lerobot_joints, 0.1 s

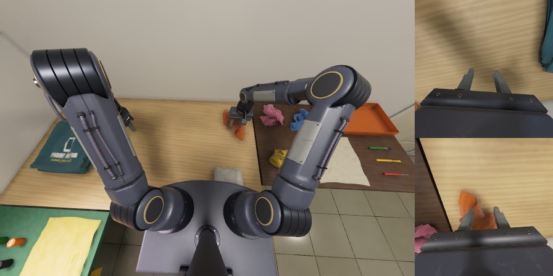R joints 1 47 10 92 -30 46 27, 510 -133 887, 0 10 -99, 0 99 10, 44. L joints -11 35 -55 98 17 49 -65, 421 428 941, 0 0 -100, 33 94 0, 46. Torso joints 548. Base. Head 3 60. Camera 40 4 1545, 49 2 -87, 5 -100 0
{"right_j1.pos": 1.0, "right_j2.pos": 47.3, "right_j3.pos": 9.8, "right_j4.pos": 92.3, "right_j5.pos": -29.9, "right_j6.pos": 46.3, "right_j7.pos": 27.5, "right_grip.pos": 40, "left_j1.pos": -11.0, "left_j2.pos": 35.5, "left_j3.pos": -55.5, "left_j4.pos": 97.5, "left_j5.pos": 16.8, "left_j6.pos": 48.8, "left_j7.pos": -64.9, "left_grip.pos": 42, "t1.pos": 548.4, "forward.pos": 0.0, "left.pos": 0.0, "turn_left.pos": 0.0, "pan.pos": 2.9, "tilt.pos": 60.3}

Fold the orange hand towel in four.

{"right_j1.pos": -0.2, "right_j2.pos": 49.9, "right_j3.pos": 8.7, "right_j4.pos": 87.5, "right_j5.pos": -30.7, "right_j6.pos": 48.9, "right_j7.pos": 27.3, "right_grip.pos": 40, "left_j1.pos": -11.0, "left_j2.pos": 35.5, "left_j3.pos": -55.5, "left_j4.pos": 97.5, "left_j5.pos": 16.8, "left_j6.pos": 48.8, "left_j7.pos": -64.9, "left_grip.pos": 42, "t1.pos": 548.4, "forward.pos": -0.2, "left.pos": -0.1, "turn_left.pos": 0.0, "pan.pos": 3.1, "tilt.pos": 60.3}
